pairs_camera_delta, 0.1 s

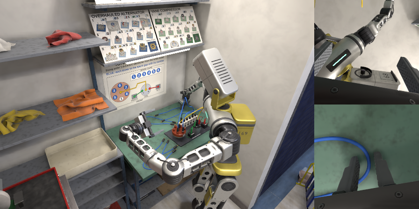R 247 35 1930, -15 72 68, 81 -30 50, 25. L -1 89 1074, 72 -25 65, -39 -92 9, 110. Base. Camera 1043, -1 -86 -52

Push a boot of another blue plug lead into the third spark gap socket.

R: position x=+1 y=-2 z=-1 rotation rx=+0.2 ry=-0.1 rz=-0.1 grip=+1 | L: position x=+0 y=+0 z=+0 | base forward=+0 left=+0 turn_left=+0.0
